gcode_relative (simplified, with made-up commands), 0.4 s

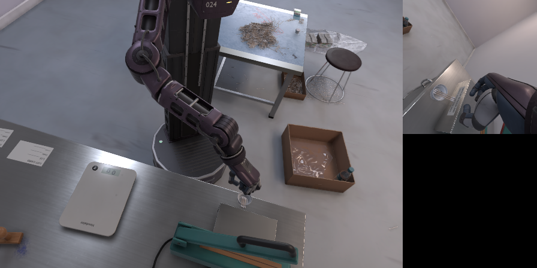R 639 -122 982, 19 -19 -96, 70 72 0, 10, tips 14 23 90, 14 56 92, 5 36 62, -8 34 56, -18 33 49. Camera 859 -388 1650, -52 27 -81, 36 93 8

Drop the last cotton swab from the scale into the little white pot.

M2
